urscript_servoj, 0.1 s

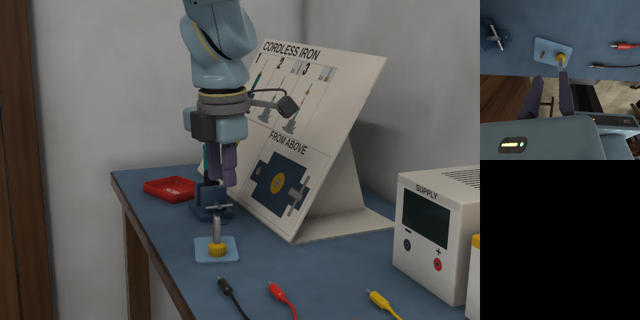R joints -12 42 32 105 -46 46 -145, 489 292 116, 6 3 -100, 28 -96 -2, 27. Torso joints 512. Camera 258 -509 359, 29 92 -26, 95 -30 0
servoj([-0.2118, 0.7302, 0.5572, 1.8287, -0.8110, 0.7977, -2.5263])
rq_move(160)
set_torso([0.512])

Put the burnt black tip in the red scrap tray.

servoj([-0.2618, 0.6678, 0.5545, 1.7961, -0.8492, 0.7423, -2.4757])
rq_move(164)
